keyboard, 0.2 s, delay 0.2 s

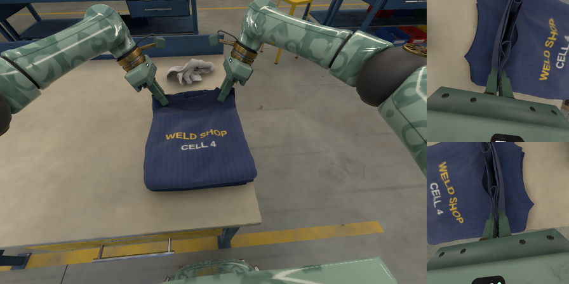R 25 354 430, -41 89 -20, -11 17 98, 7. L -153 358 418, 42 90 -12, 11 -18 -98, 6. Base. Head -6 54. Camera 1261, 0 81 58, 100 0 0

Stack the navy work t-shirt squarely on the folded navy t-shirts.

R> x1 L> x1
